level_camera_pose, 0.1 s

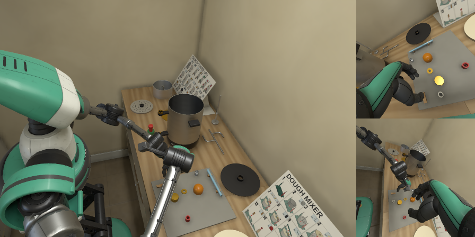R 18 647 510, -14 99 7, 29 -3 96, 31, tips 15 24 124, 23 69 126, 6 70 126, -10 40 66, -21 39 59. L 21 898 682, -12 98 -16, -86 -18 -48, 44, tips 15 -17 124, 23 -76 126, 7 -76 125, -10 -40 66, -22 -39 59. Base. Camera 1034, 4 64 77, 100 -6 0
R504662378486599507529497596031t500500500i500500500m500500500r500500500l500500500 L505725420488598484414482452044t500500500i500500500m500500500r500500500l500500500 B500500500

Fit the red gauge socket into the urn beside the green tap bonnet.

R504660368483598505528500596030 L513729407493598484407488466044
